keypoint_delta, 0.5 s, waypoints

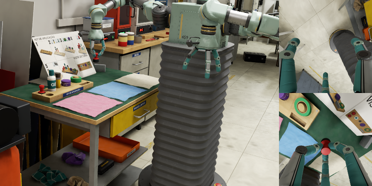R -236 409 1964, 1 100 1, 32 -1 95, 20, tips 0 -17 146, 15 9 147, -17 9 147. L 285 318 1341, 0 100 0, -87 0 50, 142, tips 0 82 147, 71 -41 147, -71 -41 147. Base. Camera 1382, 2 31 95, 100 -6 0

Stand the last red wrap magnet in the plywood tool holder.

R455472290521500512479500484t500512495i482492490m518491491 L500500500500499500500500500 B500500500
